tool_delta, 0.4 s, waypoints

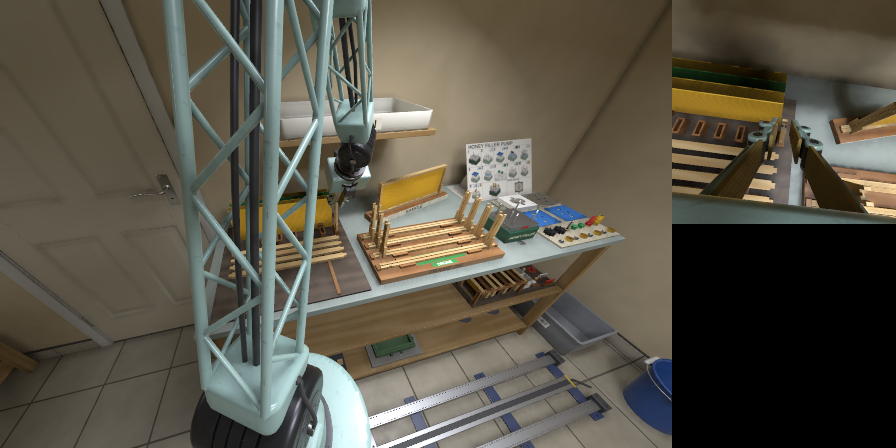R 3 456 748, -15 82 55, 97 0 25, 24. Base. Head -106 37. Camera 629, 0 60 80, 100 0 0

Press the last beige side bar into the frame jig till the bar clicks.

R499500516500500500500 B500500500
